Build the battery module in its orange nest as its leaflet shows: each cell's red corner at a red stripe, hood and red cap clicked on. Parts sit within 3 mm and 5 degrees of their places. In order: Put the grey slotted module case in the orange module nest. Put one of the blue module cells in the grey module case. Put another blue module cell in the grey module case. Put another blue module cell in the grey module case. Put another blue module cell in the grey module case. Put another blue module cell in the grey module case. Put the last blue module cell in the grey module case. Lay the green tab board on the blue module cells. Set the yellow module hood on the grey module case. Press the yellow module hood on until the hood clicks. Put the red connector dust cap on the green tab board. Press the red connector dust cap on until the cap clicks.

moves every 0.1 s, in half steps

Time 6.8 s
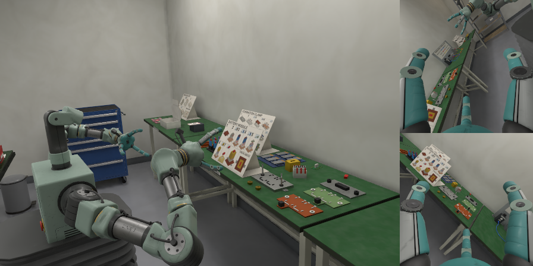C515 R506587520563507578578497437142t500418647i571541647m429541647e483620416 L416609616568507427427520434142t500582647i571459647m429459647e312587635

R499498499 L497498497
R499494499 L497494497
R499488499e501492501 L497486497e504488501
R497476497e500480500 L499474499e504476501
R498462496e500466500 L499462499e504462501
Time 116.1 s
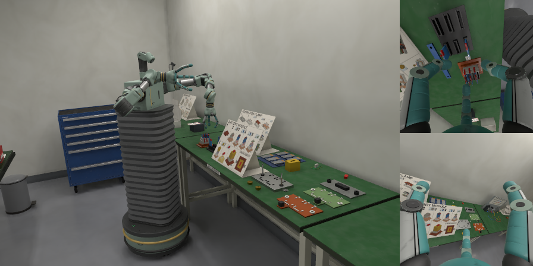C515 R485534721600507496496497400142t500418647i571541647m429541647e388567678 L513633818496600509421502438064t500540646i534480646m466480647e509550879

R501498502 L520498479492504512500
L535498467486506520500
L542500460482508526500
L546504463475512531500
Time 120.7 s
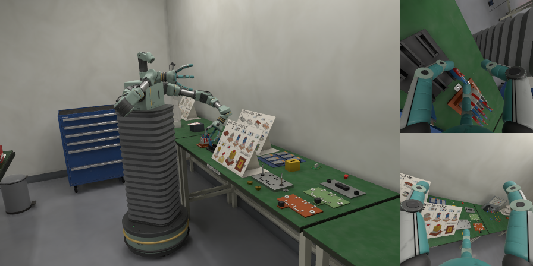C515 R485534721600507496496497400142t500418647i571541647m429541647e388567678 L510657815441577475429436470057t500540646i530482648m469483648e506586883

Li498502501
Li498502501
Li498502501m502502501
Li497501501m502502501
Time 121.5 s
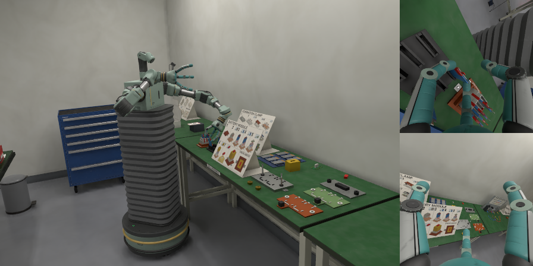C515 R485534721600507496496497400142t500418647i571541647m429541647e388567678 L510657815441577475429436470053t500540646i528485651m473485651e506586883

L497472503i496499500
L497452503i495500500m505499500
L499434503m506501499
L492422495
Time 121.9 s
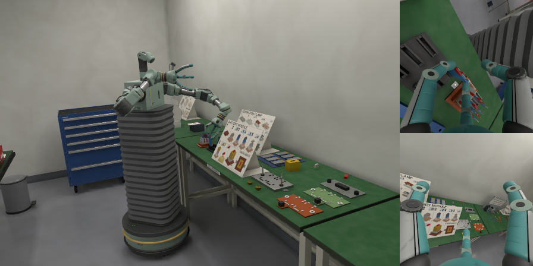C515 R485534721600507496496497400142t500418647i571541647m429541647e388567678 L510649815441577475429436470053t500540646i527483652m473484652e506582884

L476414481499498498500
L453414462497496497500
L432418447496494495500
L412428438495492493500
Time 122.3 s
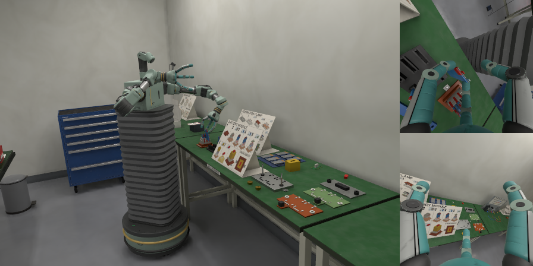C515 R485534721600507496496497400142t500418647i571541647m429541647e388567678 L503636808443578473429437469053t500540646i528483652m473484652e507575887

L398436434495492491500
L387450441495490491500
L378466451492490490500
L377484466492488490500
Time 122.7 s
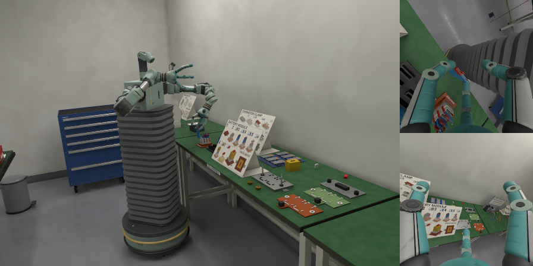C515 R485534721600507496496497400142t500418647i571541647m429541647e388567678 L485629798450580468427441466053t500540646i528483652m473484652e508570887

L384502483493490492500
L404512494495490493500
L423514502496494495500
L449510502497496497500
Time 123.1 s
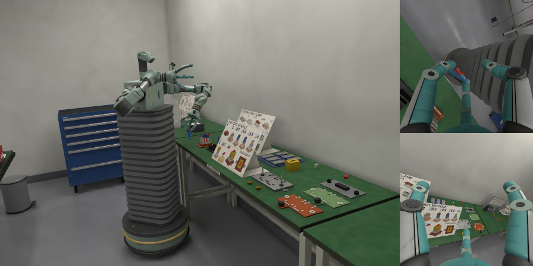C515 R485534721600507496496497400142t500418647i571541647m429541647e388567678 L469631796455581463426443464053t500540646i528483652m473484652e508570886

L471504503
hold
hold
hold
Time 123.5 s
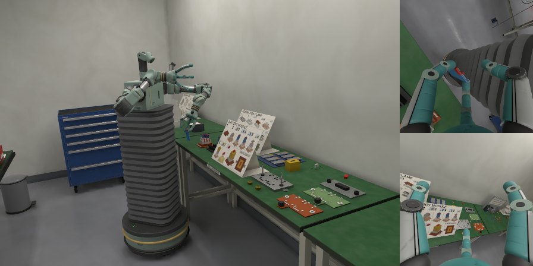C515 R485534721600507496496497400142t500418647i571541647m429541647e388567678 L467631796455581462426443464053t500540646i528483652m473484652e508571886

hold
L499498503 B494503496
B484509488
B472516480
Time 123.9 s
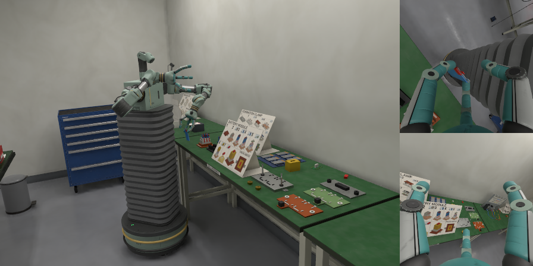C515 R481535721600508494494497400142t500418647i571541647m429541647e384567681 L464632797454581464426442466053t500540646i528483652m473484652e507571887

B461521473
B453526467
B447530462
B445532460
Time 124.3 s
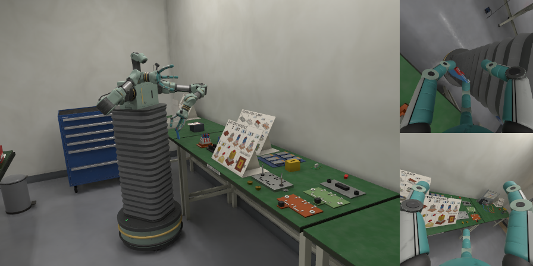C515 R453534733598507484484496401142t500418647i571541647m429541647e357566699 L445631810451581468422443474053t500540646i528483652m473484652e499571893

B445531460
B448530462
B452527466
B460522471
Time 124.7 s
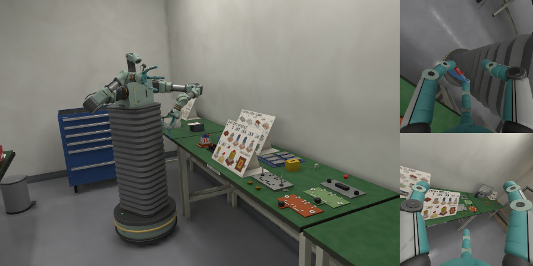C515 R429534746596507473474497404142t500418647i571541647m429541647e328567723 L429631823448581474420443482053t500540646i528483652m473484652e490571900

B470516478
B481510486
hold
L501500494500500500500
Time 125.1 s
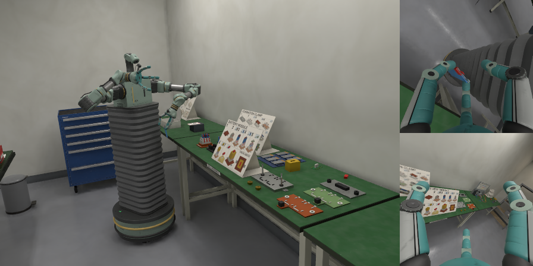C515 R421534751595507470470496405142t500418647i571541647m429541647e317567734 L424631828447581475419443485053t500540646i528483652m473484652e487571903

R502502493
hold
hold
L495494511
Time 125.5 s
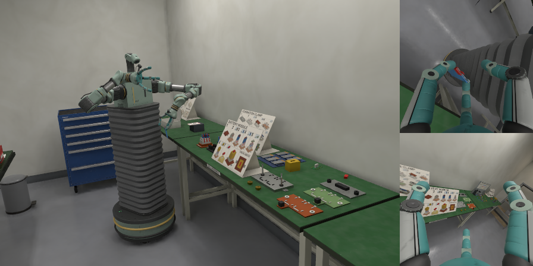C515 R422534749595507470470497405142t500418647i571541647m429541647e317567734 L424632827447581475419443485053t500540646i528483652m473484652e487571903

hold
hold
hold
hold
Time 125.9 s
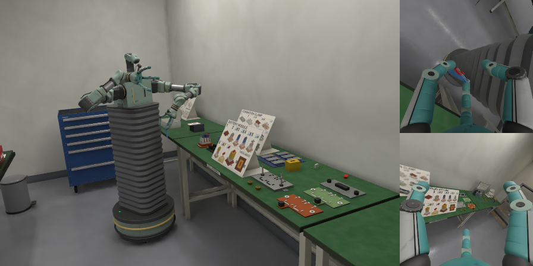C515 R422534749595507470470497405142t500418647i571541647m429541647e317567734 L424631827447581475419443485053t500540646i528483652m473484652e487571903

L498498501
hold
hold
L503502500500506500500
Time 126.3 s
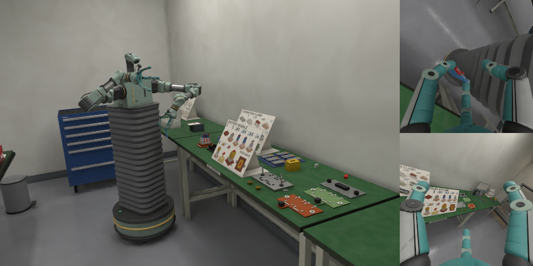C515 R421534749595507470470497405142t500418647i571541647m429541647e317567734 L424631827447581475419443485053t500540646i528483652m473484652e487571903

L512510496502514499500
L520520490503524498500
L527526485506532498500
L530530483506540498500
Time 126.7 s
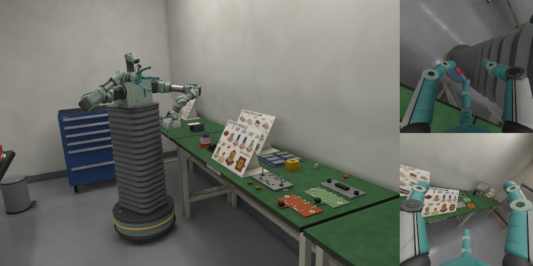C515 R422534749595507470470497405142t500418647i571541647m429541647e317567734 L427635825445582485418444495053t500540646i528483652m473484652e486572899

L533532481506544498500
L534532482506548498500
L534530482506548498500
L535528484506548498500
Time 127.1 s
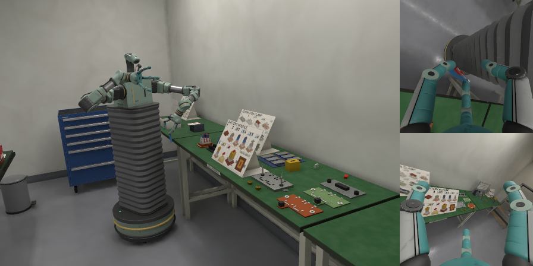C515 R422534749595507470470497405142t500418647i571541647m429541647e317567734 L433641823444583503418444515053t500540646i528483652m473484652e484575889

L535528484505548496500
L537526486505550496500
L536524488505550496500
L536520491506550498500
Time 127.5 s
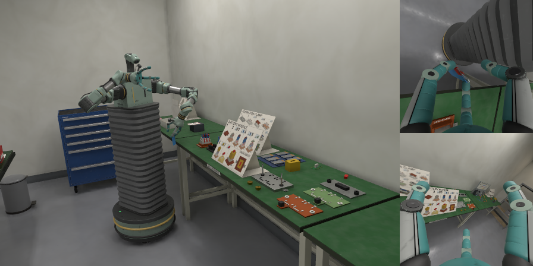C515 R421534749595507470470497405142t500418647i571541647m429541647e317567734 L439646820448583520425444536053t500540646i528483652m473484652e480576877

L536518491506548498500
L537516493506548498500
L536514496506548498500
L539512499505550496500
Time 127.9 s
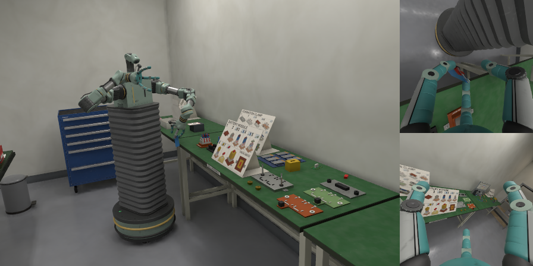C515 R421534749595507470470497405142t500418647i571541647m429541647e317567734 L446649819457582537437443553053t500540646i528483652m473484652e474577866

L537510500503550498500
L538508502504550499500
L538506504504548499500
L539504506506548498500
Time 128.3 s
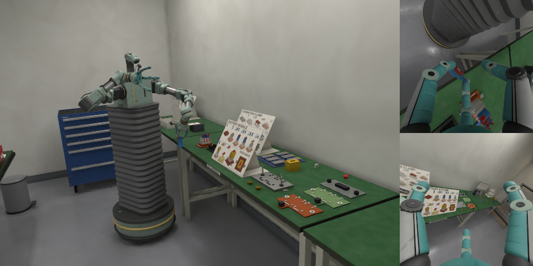C515 R421534749595507470470497405142t500418647i571541647m429541647e317567734 L453650819469581549454442567053t500540646i528483652m473484652e469578858

L539504509503548498500
L540500510503550498500
L539498513504550499500
L539496513504550499500
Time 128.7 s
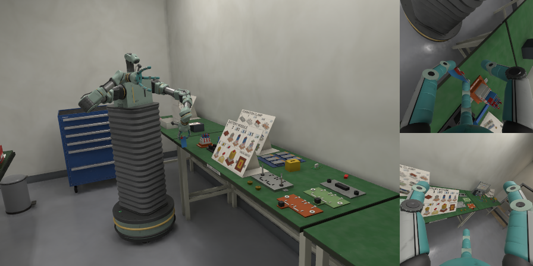C515 R421534749595507470470497405142t500418647i571541647m429541647e317567734 L459651821483581557471441575053t500540646i528483652m473484652e465579854

L539494516504550499500
L541492519504550499500
L541490519504550499500
L542486524504548499500
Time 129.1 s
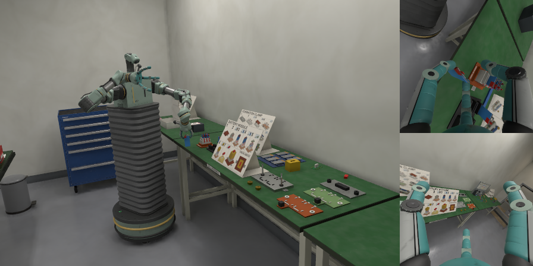C515 R421534749595507470470497405142t500418647i571541647m429541647e317567734 L467650823502579562496438579053t500540646i528483652m473484652e465579853

L542484524503548500500
L542482526503548500500
L543480528503550500500
L544478530503550500500
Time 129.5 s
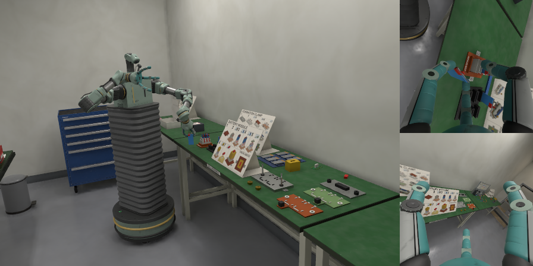C515 R422534749595507470470497405142t500418647i571541647m429541647e317567734 L475648827519578560518437576053t500540646i528483652m473484652e469578858

L544476532503550500500
L545474534503548500500e531480542
L544472537503548500500e532476544
L546470538503548500500
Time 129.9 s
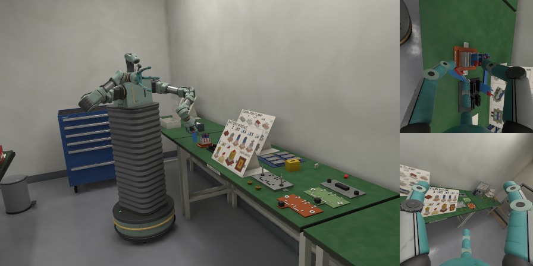C515 R422534749595507470470497405142t500418647i571541647m429541647e317567734 L483644832535577554538436567053t500540646i528483652m473484652e474574865

L545468541504548502500
L546466543503548500500
L548464544503548500500e534482574
L549462546503548500500
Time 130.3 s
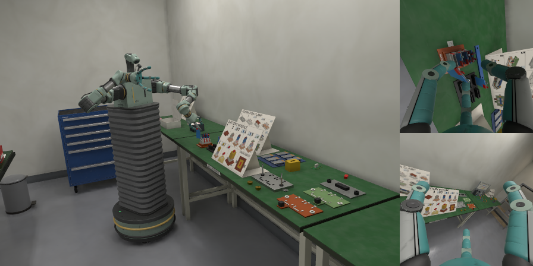C515 R422534749595507470470497405142t500418647i571541647m429541647e317567734 L491639838548576543555436553053t500540646i528483652m473484652e480572876

L547460547504548502500
L543462545502544503500
L538464542501540502500
L530470535501532502500
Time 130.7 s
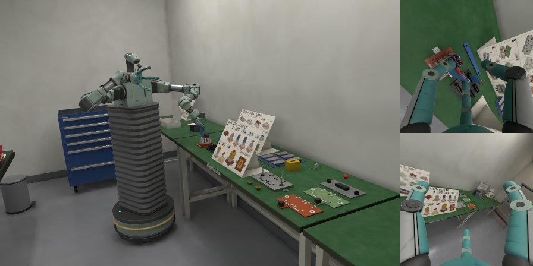C515 R421534749595507470470497405142t500418647i571541647m429541647e317567734 L499633845556577531568436536053t500540646i528483652m473484652e485570890

L523476525500524500500
R500498503 L515484517
hold
hold
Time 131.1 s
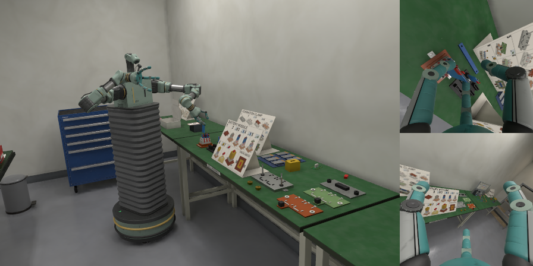C515 R422534749595507470470497405142t500418647i571541647m429541647e317567734 L501631847558577527570436531053t500540646i528483652m473484652e486571898

hold
hold
hold
L500508503504502499500
